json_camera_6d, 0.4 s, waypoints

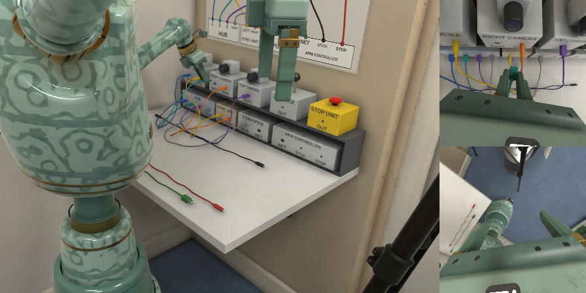R 79 -99 589, -3 90 43, 10 43 -90, 110. L -58 -255 1475, 40 69 60, 51 38 -77, 16. Base. Camera 611, 4 -90 -43
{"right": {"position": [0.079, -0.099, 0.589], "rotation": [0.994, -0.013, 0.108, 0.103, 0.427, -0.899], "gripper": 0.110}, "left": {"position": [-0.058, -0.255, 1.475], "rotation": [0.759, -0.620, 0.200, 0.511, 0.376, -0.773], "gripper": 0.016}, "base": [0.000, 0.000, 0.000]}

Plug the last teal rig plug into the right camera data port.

{"right": {"position": [0.079, -0.098, 0.589], "rotation": [0.994, -0.011, 0.109, 0.103, 0.429, -0.897], "gripper": 0.110}, "left": {"position": [-0.055, -0.246, 1.531], "rotation": [0.652, -0.684, 0.326, 0.680, 0.338, -0.651], "gripper": 0.000}, "base": [0.000, 0.000, 0.000]}
